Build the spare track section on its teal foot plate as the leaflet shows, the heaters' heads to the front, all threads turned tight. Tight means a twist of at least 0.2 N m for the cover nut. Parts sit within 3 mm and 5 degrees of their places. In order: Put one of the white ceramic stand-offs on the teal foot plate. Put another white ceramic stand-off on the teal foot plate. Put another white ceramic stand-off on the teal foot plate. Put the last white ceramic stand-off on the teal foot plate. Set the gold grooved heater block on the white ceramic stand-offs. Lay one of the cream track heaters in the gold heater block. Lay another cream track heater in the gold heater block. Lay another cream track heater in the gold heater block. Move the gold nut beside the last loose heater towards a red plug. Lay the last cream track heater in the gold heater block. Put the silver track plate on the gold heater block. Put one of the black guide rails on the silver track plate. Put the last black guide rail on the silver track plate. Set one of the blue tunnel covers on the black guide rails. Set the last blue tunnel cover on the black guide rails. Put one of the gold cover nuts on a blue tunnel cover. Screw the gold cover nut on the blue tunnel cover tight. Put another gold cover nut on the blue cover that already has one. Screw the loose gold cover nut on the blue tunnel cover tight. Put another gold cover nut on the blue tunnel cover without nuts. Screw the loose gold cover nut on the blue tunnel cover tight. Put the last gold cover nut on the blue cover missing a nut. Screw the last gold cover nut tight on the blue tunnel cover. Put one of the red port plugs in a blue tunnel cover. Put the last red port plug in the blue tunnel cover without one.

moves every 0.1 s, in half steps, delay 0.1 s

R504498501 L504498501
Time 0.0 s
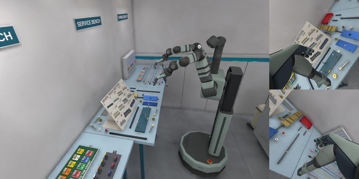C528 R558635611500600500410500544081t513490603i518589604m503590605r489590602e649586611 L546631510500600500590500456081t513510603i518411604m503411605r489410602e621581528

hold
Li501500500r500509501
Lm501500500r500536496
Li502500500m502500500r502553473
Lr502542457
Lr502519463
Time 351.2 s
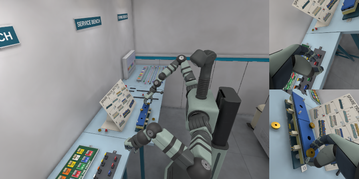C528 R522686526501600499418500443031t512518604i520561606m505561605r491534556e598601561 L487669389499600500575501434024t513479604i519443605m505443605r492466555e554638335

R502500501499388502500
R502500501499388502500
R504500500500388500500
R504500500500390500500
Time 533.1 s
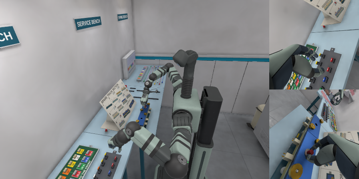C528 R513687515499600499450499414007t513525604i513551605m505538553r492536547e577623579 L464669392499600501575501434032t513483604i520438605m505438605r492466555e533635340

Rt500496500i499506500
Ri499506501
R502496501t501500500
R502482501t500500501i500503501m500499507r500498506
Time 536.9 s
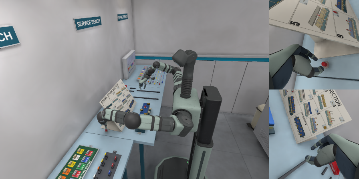C528 R511671571500600499402500481012t513522604i513556605m506536562r492534556e597636583 L432695466500600500533500405014t513480604i513444605m505463562r492466555e490626398

hold
L501498498500500500500
L501498498
hold
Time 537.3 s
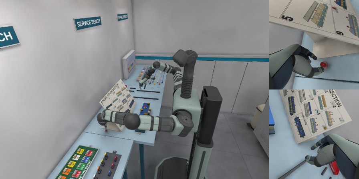C528 R511671571500600500402500480012t513522604i513556605m506536562r492534556e597636583 L431696466499600500532500405015t512480604i513441605m505464562r492466556e490627399

hold
hold
R502496494
hold
hold
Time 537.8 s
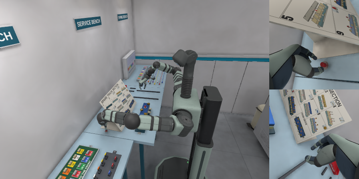C528 R511671570500600499402500480012t513522604i513556605m506536562r492534556e597636583 L431696466499600500532500405015t512480604i513441605m505464562r492466556e490627399

hold
L501512496
L501524496
L501528496502502501500
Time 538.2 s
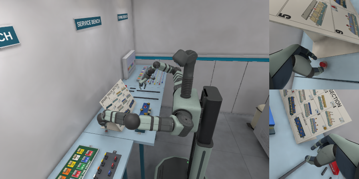C528 R511671570500600499402500480012t513522604i513556605m506536562r492534556e597636583 L431698466499600500532500405015t512480604i513441605m505464562r492466556e490627399

L503526497
L503516497
hold
hold
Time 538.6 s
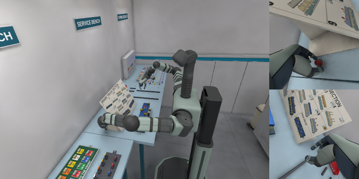C528 R511671570500600499402500480012t513522604i513556605m506536562r492534556e597636583 L431702466499600501532501405015t512480604i513441605m505464562r492466556e489630398

hold
Lt500496500i500502500
Lt500494500i500503500
hold
Lt500496500i500503500
Lt500496500i500503500
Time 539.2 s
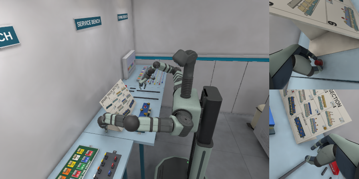C528 R511671570500600499402500480012t513522604i513556605m506536562r492534556e597636583 L431702466499600501532501405009t513475604i513444605m505464562r492466556e489630398

Lt500496500i500503500
Lt500496500i500503500
Lt500496500i500503500
Lt500499500i500502500
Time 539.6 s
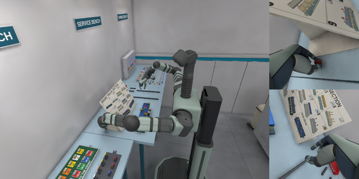C528 R511671570500600499402500480012t513522604i513556605m506536562r492534556e597636583 L431702466499600501532501405003t513471605i513447605m505464562r492466556e489630398

Lt500495498i500504499r500500499
Lt501490496i501509497m500500498r500500497
Lt501486495i502513495m500500497
L501488496r500500498
L501470496m500500497r500500498
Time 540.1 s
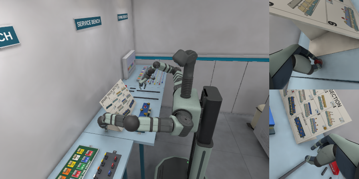C528 R511671570500600499402500480012t513522604i513556605m506536562r492534556e597636583 L431702466499600501531501405002t513470604i513447605m505463560r492466553e489630398

L506450485r500500498
L515438461500498500500m500500497r500500498e517468461
L529442434e525468433
L546454412m500500497r500500498
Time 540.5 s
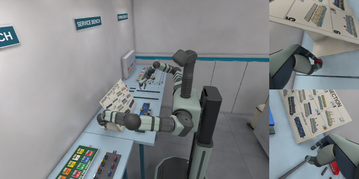C528 R511671571500600499402500480012t513522604i513556605m506536562r492534556e597636583 L433693462499600501532501405002t513470604i513447605m505463558r492466551e491625394

L568462427500502500500
L592466470500504500500
L606470514498506499500m500499498r500499498
L608474543499508497500
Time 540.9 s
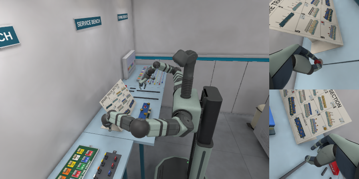C528 R511671570500600500402500480012t513522604i513556605m506536562r492534556e597636583 L447684449499600501531501405002t513470604i513447605m506463555r492466549e500618376

L605476556501510498500e509484499
L602478559500510500500e505482510
L600478557500508500500r500499499e502476522
L602478558501508498500e501472530
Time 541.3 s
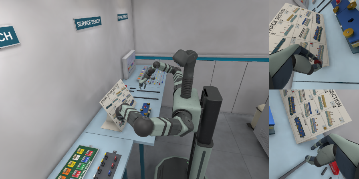C528 R511671570500600499402500480012t513522604i513556605m506536562r492534556e597635583 L473679461499600500524501403003t513470604i513447605m506462553r492465548e504612375

L603478560501508498500e500470539
L603480560500508500500e500468547
L591494553500502500500
L575516545500492500500
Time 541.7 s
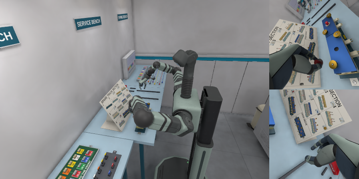C528 R511671570500600499402500480012t513522604i513556605m506536562r492534556e597636583 L492675473499600500519500402003t513470604i513447605m506462553r492464547e504606382

L551532530500490500500
L524540511501494498500
L506532500
L500514496
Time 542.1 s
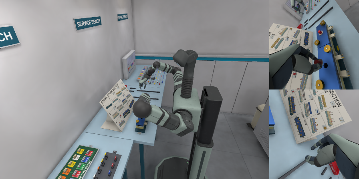C528 R511671571500600499402500480012t513522604i513556605m506536562r492534556e597635583 L504681480500600499524500403003t513470604i513447605m506462553r492464547e502604393

hold
hold
L503498499
hold
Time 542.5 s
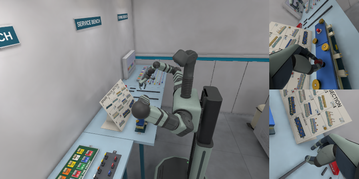C528 R511671570500600499402500480012t513522604i513556605m506536562r492534556e597635583 L504683480500600500524500403003t513470604i513447605m506462553r492464547e502605393

hold
L499500497
R501498496
hold
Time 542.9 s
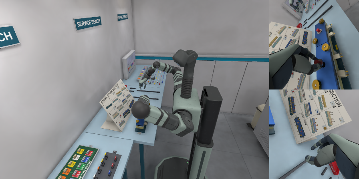C528 R511671570500600499402500480012t513522604i513556605m506536562r492534556e597635583 L503683480500600500524500403003t513470604i513447605m506462553r492464547e502605393

L503498499
hold
L501500498
L501508496501498503500
L504518495
L504522495
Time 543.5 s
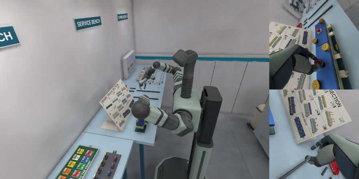C528 R511671570500600499402500480012t513522604i513556605m506536562r492534556e597635583 L503684480499600500525500403003t513470604i513447605m506462553r492464547e501605394

L501522496
L501526496
L501526498
L501524496
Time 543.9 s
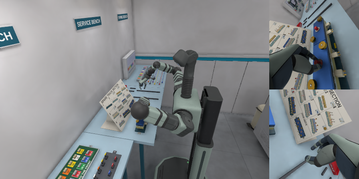C528 R511671570500600500402500480012t513522604i513556605m506536562r492534556e597635583 L504687480499600501525501403003t512471604i513448605m506462553r492464547e500607394

hold
L501520496
L501514496
L501510496
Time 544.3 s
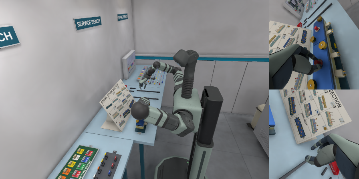C528 R511671570500600500402500480012t513522604i513556605m506536562r492534556e596635583 L504687480498600501525502403003t512471604i513448605m506462553r492464547e500607394

L501506496
hold
hold
Lt502488496i502510497r500500501
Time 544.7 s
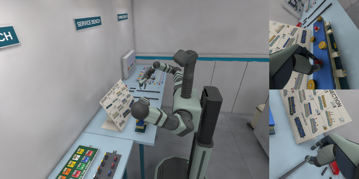C528 R511671570500600499402500480012t513522604i513556605m506536562r492534556e597635583 L504687480499600501525501403003t512471604i513448605m506462553r492464547e500607394

Lt501495498i501505499m500501504r500501504
Lt501504500i500498500m500502505r500501504
Lt500507500i499496500m500501505r500502506
Lt500508501i499495501r500501506
Lt500508501i499494501m500500502
